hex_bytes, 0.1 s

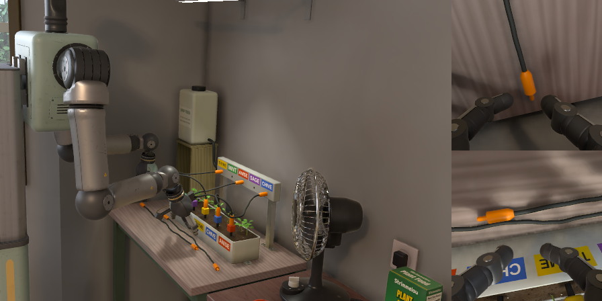R -85 682 1728, 35 88 33, -50 -12 86, 26, tips 0 -23 145, 23 102 129, 0 21 146, -23 103 129. L -311 694 2121, -9 99 5, -97 -8 -22, 26, tips 0 23 145, 23 -102 129, 0 -21 147, -23 -101 130. Base. Camera 751, 1 22 97, 100 -5 0

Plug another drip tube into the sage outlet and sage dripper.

7F77F882D800800800CC6800800800800800800800800800800800800800800800800800800CB1800800800800800800800800800800800800800800800
